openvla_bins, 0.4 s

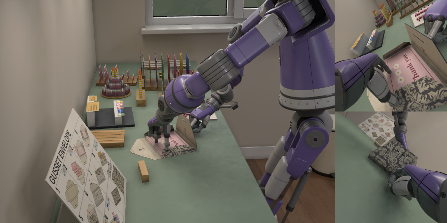R 114 99 1724, -26 95 19, -79 -9 -60, 0, tips 33 78 94, 29 110 121, 5 40 64, -10 38 59. L -25 121 1591, 2 93 36, 49 30 -82, 47, tips 15 -3 124, 15 -86 126, 6 -44 74, -10 -40 66. Base. Camera 730, -1 -93 -37

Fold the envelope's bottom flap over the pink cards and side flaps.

125 125 126 133 131 120 0 128 128 128 128 128 128 128 128 128 128 128 128 128 128 128 128 128 128 137 128 128 128 128 126 127 128 128 128 128 128 128 128 128 128
